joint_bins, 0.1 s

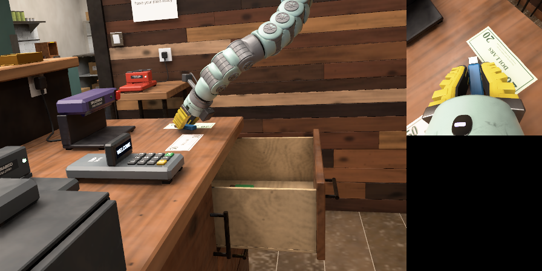R joints -45 2 -23 12 82 17 84, 399 344 245, 67 21 -71, 30 -96 -1, 20. Torso joints 852. Camera -639 874 513, 84 -48 -26, -51 -86 -8

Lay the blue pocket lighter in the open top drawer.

126 124 123 133 124 127 114 20 128
